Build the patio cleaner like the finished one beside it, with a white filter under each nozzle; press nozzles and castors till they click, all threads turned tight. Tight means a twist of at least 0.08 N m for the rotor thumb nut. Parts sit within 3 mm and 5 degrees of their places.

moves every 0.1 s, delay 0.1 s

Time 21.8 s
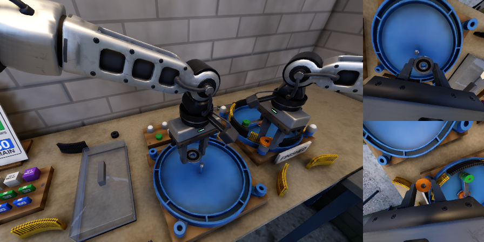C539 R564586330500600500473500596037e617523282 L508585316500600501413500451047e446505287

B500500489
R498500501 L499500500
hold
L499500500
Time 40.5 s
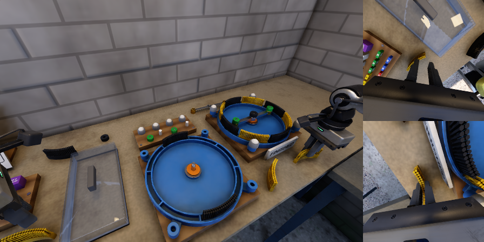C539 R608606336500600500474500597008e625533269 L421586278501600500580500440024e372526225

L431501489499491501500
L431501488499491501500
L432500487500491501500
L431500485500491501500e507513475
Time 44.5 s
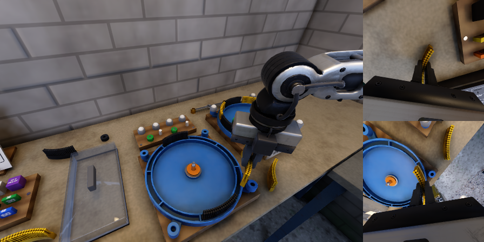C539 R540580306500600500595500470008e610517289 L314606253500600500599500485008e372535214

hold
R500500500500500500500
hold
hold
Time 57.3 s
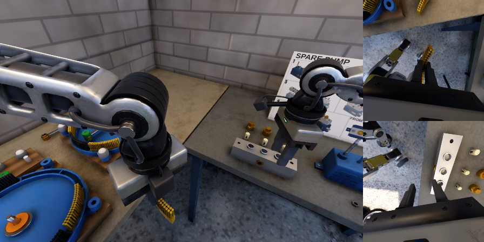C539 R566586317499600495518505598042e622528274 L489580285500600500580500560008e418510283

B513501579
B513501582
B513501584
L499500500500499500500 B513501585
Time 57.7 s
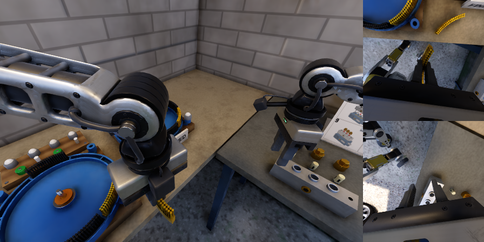C539 R566586317499600495518505598042e622528274 L489580285500600500580500560008e418510283

B514501586
B514501586
B514501585
B513501584
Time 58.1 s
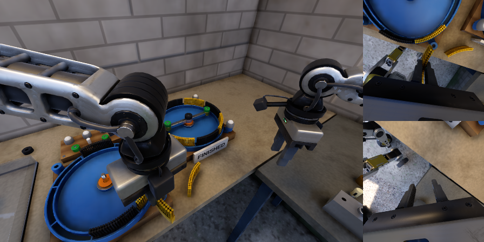C539 R566586317499600495518505598042e622528274 L488580285500600500579500561008e418510283

B513501583
B513501580
B513501577
B512501573
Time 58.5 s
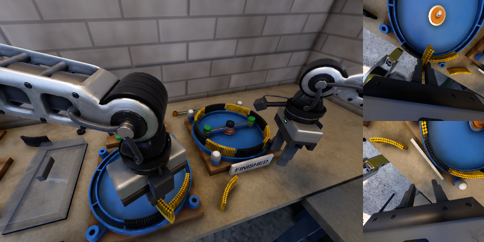C539 R566586317499600495518505598042e622528274 L488580285500600500579500561008e418510283

B511501569
B510501565
L501500500 B510500560
B509500555
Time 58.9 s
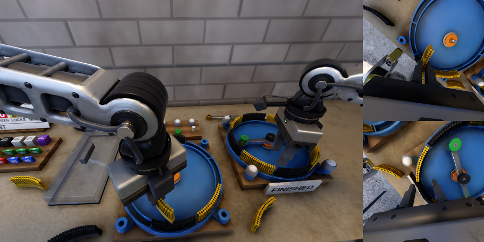C539 R566586317499600495518505598042e622528274 L488580285500600500579500561008e418510283

B508500549
B507500542
B506500536
L501500500500501500500 B505500529
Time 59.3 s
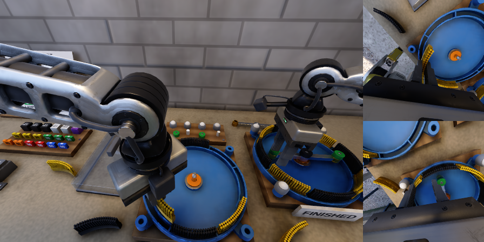C539 R566586317499600495518505598042e622528274 L489580285500600500579500561008e418510283

B503500523
R501500499 B502500515
B501500508
hold
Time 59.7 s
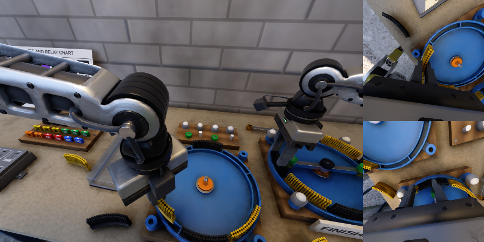C539 R566586316499600495518505598042e622528274 L489580285500600500580500560008e418510283

hold
hold
R503500506 L504508501500501500500
R508499514 L508517501500502500500
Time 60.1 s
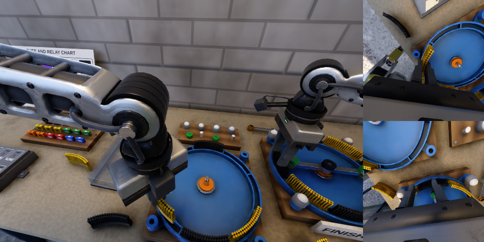C539 R566586316499600495518505598042e622528274 L489580285500600500580500560008e418510283

R518499531 L507527501
R527500546500501500500 L503531500
R533501556 L500525500
R535500560 L500515500
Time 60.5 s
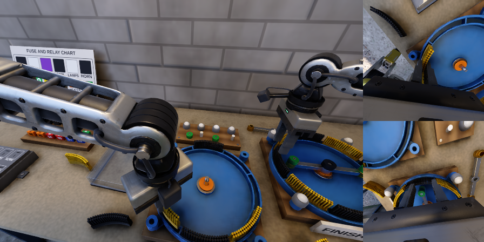C539 R573586329499600495518506598042e620527277 L491590286500600500581500559008e422516286

R535500561500501500500 L500506500
R535501561e474494533
R532509556e470498534
R527518547501501499500e469506532 L500500500
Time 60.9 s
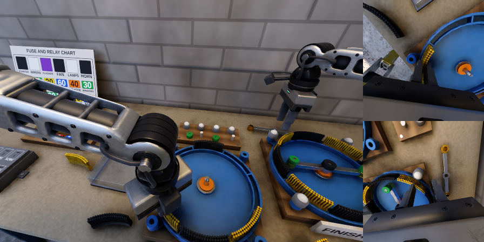C539 R587586354498600494520507598042e612525290 L491594286500600500581500559008e422518287

R518525530e477511522
R509525515e487511511
R503515505
R500505502
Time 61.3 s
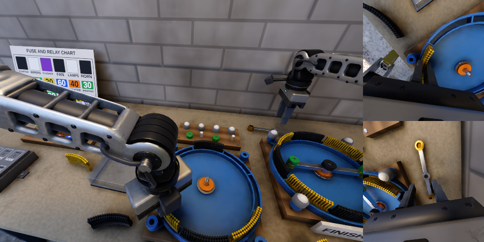C539 R595595368499600494521506598042e601529300 L491594286500600500581500559008e422518287

hold
hold
L500504500
L500507500
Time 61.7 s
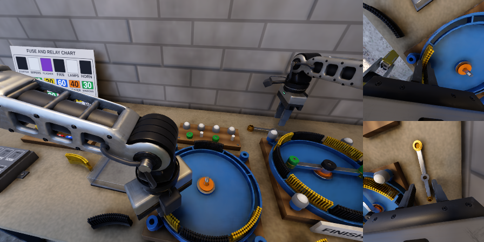C539 R595596368499600495521506598042e601529300 L491594286500600500581500559008e422518287

L500506500
L499503500500500500510
L499501500500500500509
hold
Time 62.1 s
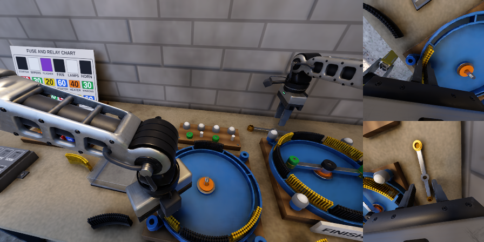C539 R595596368499600495521505598042e601529300 L491596286500600500581500559016e423519287

hold
R500502500 L500498500
R501508500 L500491500
R501517501501501500500 L500484500500502500500
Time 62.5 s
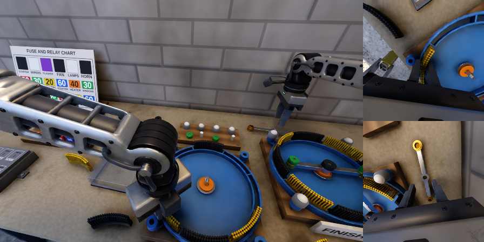C539 R595596368499600495521505598042e601530300 L491596286500600500581500559017e422519287

R501530501 L496477500500508500500
R501538500 L491474500500517500507
R500529500 L483482500500532500500
R500514500 L476494500500546500500
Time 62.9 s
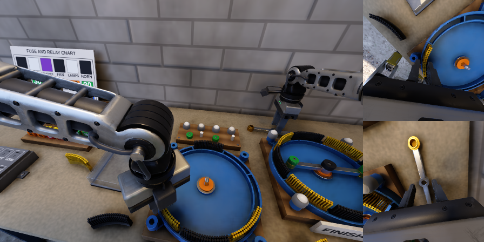C539 R596608368499600495521505598042e600535301 L489587286500600500588500548024e419515285

R499504500 L472500500499552500500
R499501500500500500460 L471500501499554500500
R500500500500500500460 L472500500500555500500e474505484
R500500500500500500460 L472500500500555500500
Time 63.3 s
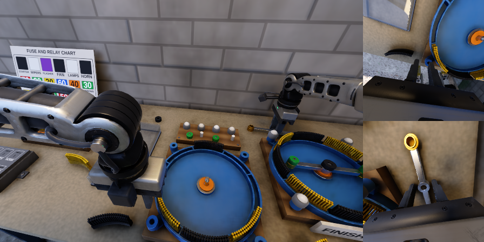C539 R596612368499600495522505598040e599536302 L478586286500600500598500479024e407518280

L472500500500555500500
L472501500500555500500
L474503500500552500500
L476506500500545501500e482506483
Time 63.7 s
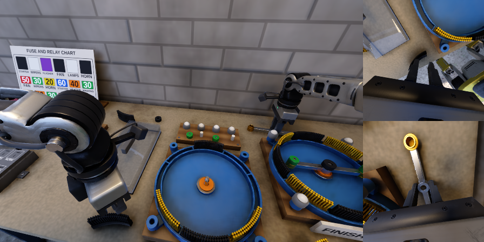C539 R596611369499600496522505598027e599536302 L466586286500600500553500415024e396520272

L484510500500531500500e488505488
L492512500500516500500
L497508500500506500500
hold
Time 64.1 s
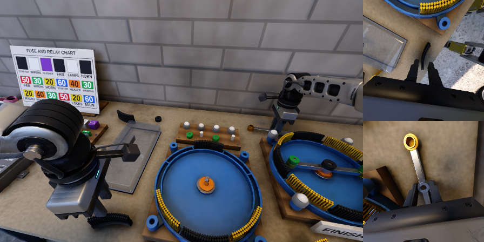C539 R596611369499600496522505598027e599536302 L459589286500600500508500400024e390523266

hold
hold
R500493500 L499508499
R500484500 L498518499500499501500
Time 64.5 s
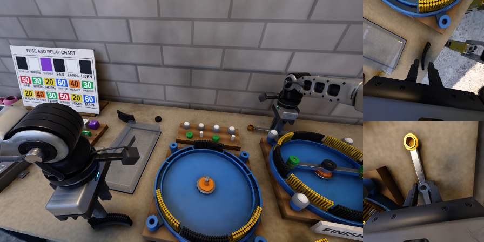C539 R596611368499600495522505598027e599536302 L459590286500600500507500400024e390524266

R497463498 L498531498
R492447494 L499538499
R478444482500499500500e517472483 L500530499
R464454470500499500500e519476480 L500516500500500499476
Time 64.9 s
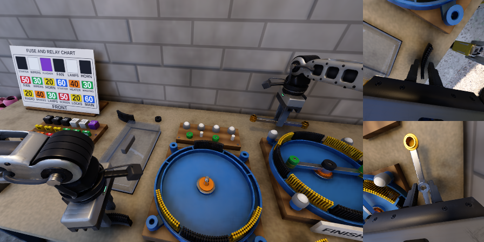C539 R593594367499600496522504598027e603530299 L458604285499600500507500400024e390530267

R453473461500499500500e519486478 L500505500
R447489457501499500500e514494484
R445498456e509497489
R444500456500499501500e503498496
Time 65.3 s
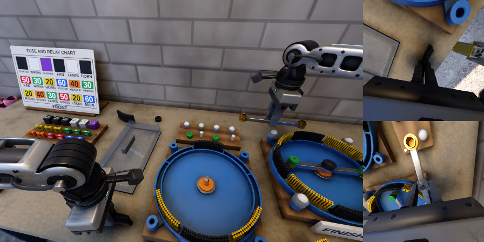C539 R573584350500600498520502598027e610523291 L458606285500600500507500400008e390532268

R444501456500499501500e499498501
R444501456501499501500e493496507
R444501455501499500500e488493512
R443500455e481490518
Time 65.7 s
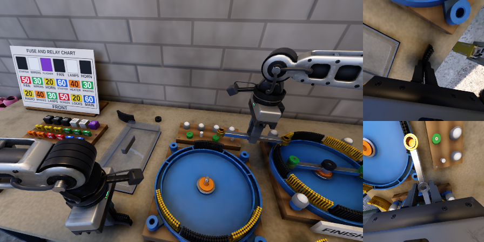C539 R550585331500600499518501598027e610522290 L458606285500600500508500400008e390533268

R443500456500499500500e473488523
R444500457500499501500e465488526
R449501459500499501500e463489525 L500500500
R456501465500499501500e463490522
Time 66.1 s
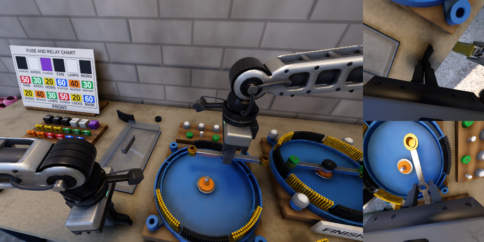C539 R528584313500600501517499599027e599517299 L458606285500600500507500400008e390532268

R471501477500499500500
R486500489
R496500496
hold
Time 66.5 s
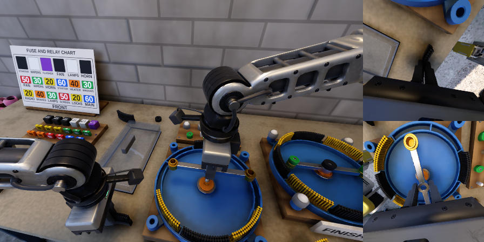C539 R518585304501600501516499599027e588514306 L458606285500600500507500400008e390532268

R499500500
hold
hold
hold
R500508500
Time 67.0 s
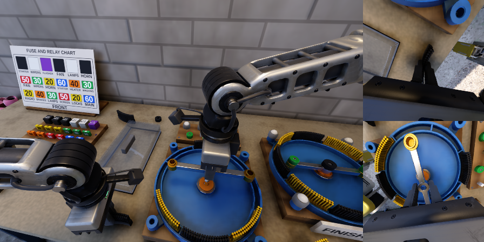C539 R517585304500600501516499599027e587514306 L458606285500600500507500400008e390532268

R500516500
R500518500500500501500
R500515499
R500510500
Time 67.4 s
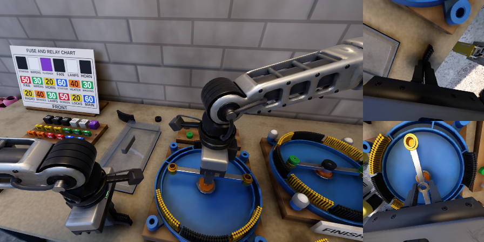C539 R517590304500600501516499599027e587517307 L458606285500600500508500400008e390532267

R500506500
hold
hold
hold
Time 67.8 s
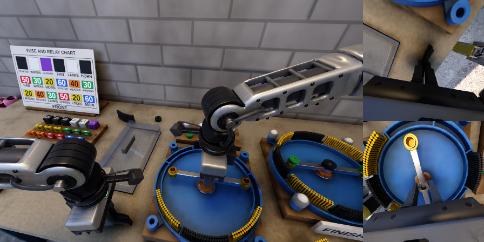C539 R517593304500600501516499599027e587518307 L458606285500600500508500400008e390532268

R500504500
R500509500
R500512500
R500511500500500499510
R500506500
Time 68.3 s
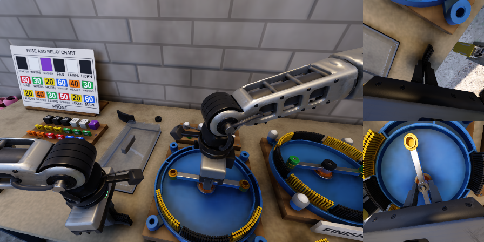C539 R517597304499600501516499599027e586520308 L458606285500600500508500400008e390532268

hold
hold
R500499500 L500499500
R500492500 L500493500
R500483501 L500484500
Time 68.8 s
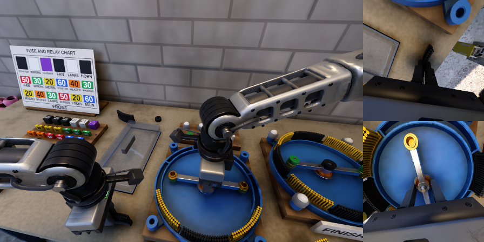C539 R517598304500600501516499599037e586521308 L458606285500600500508500400008e390532268

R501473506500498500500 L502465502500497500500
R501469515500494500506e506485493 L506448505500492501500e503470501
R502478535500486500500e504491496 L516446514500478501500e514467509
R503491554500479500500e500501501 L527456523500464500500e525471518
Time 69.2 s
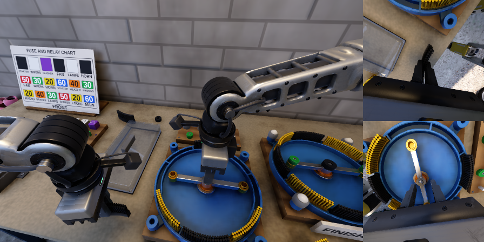C539 R518588307500600501512499599043e588516307 L459592286500600500513500401009e391525267

R504499566499475500500e494508505 L535475531500453500500
R504500569500473500500e488508508 L538490534500448500500
R504500570500472500500 L539498534500447499500
R504500570501472500500 L537500532501449499500
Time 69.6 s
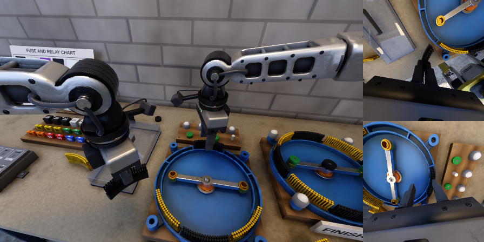C539 R519585333500600500478500598043e585518308 L472579298499600499569500428008e404516277

R504501569501472500500 L529502525501459500500
R504502563501475500500 L519501518501471500500
R502509545501482500500 L509500509501485500500
R501514526501489500500 L503500503
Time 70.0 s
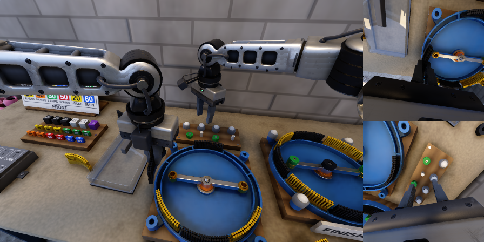C539 R520585361499600499443500582043e573523313 L485579309500600500598500480008e418515284

R500511512
R500504504501498499500
hold
hold
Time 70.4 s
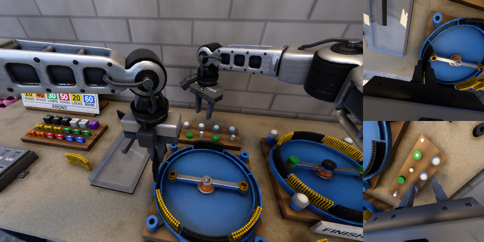C539 R520589368500600500435500576043e568526315 L486580310500600500599500484008e419515285

R499508500 L500508500
R498518501 L500517500500499499500
R498532501 L500528500
R499540500 L500533500
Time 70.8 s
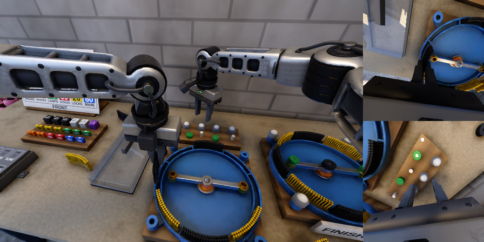C539 R520593368500600500434500575043e568528315 L486583310500600500599500484008e418516285

R500532499 L501526499
R500517500 L500515499
R500505500 L500507500
hold
